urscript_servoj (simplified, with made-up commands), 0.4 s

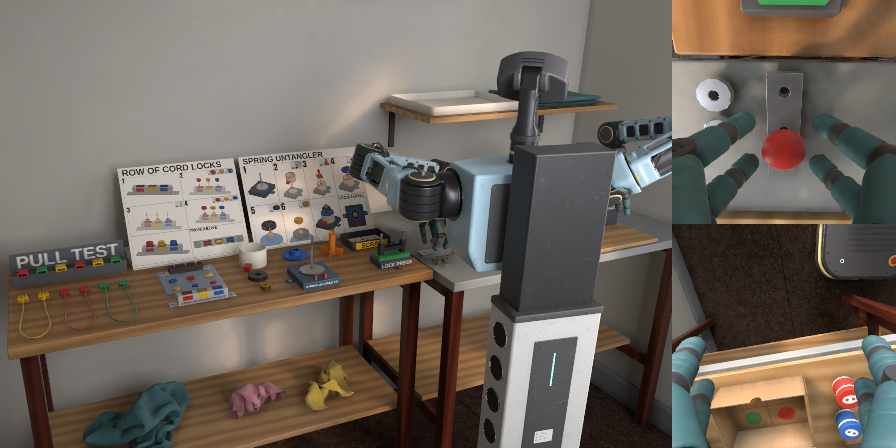R joints 42 136 -40 138 121 -74 -77, 259 -398 968, 0 0 -100, 0 100 0, 112, tips 19 -66 131, 19 66 131, -19 66 131, -19 -66 131. L joints 94 13 -106 83 -84 76 78, 479 8 826, 0 1 -100, 98 18 0, 41, tips 18 28 131, 19 -29 131, -19 -28 131, -19 29 131. Torso joints 619. Base. Camera -1243 782 1540, 91 -24 -33, -25 -97 1
right: servoj([0.7366, 2.3715, -0.6938, 2.4153, 2.1102, -1.2941, -1.3458])
right: rq_move(0)
right: set_thumb([0.019, -0.066, 0.131])
right: set_index([0.019, 0.066, 0.131])
right: set_middle([-0.019, 0.066, 0.131])
right: set_ring([-0.019, -0.066, 0.131])
left: servoj([1.6434, 0.2295, -1.8490, 1.4445, -1.4651, 1.3267, 1.3691])
left: rq_move(162)
left: set_thumb([0.018, 0.028, 0.131])
left: set_index([0.019, -0.029, 0.131])
left: set_middle([-0.019, -0.028, 0.131])
left: set_ring([-0.019, 0.029, 0.131])
set_torso([0.619])
set_base([0.000, 0.000, 0.0000])

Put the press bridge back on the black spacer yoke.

left: servoj([1.5920, 0.2140, -1.8791, 1.4186, -1.5054, 1.2760, 1.3690])
left: set_thumb([0.018, 0.029, 0.131])
